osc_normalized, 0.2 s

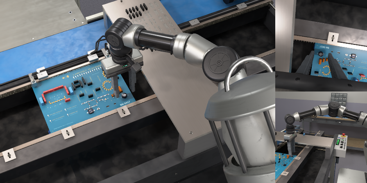R 656 96 184, -3 0 -100, -1 100 0, 48. Camera -241 442 1441, 55 -24 -80, -42 -91 -1

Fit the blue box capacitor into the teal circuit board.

[-0.023, -0.003, 0.171, 0.007, -0.046, 0.132, 0.25]
